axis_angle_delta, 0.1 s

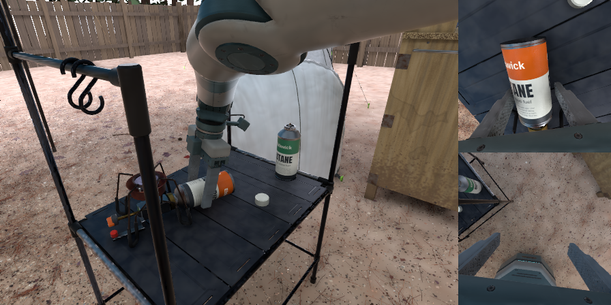R 719 14 446, 0 0 -100, 0 -100 0, 128. L 699 603 34, 1 21 -98, -88 -47 -10, 75. Camera 125 553 429, 90 -5 -44, -6 -100 -2

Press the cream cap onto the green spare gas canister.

right position: -0.1 0.0 0.1
left position: 0.0 -0.1 0.9; rotation: -0.96 0.28 -0.08 0.2
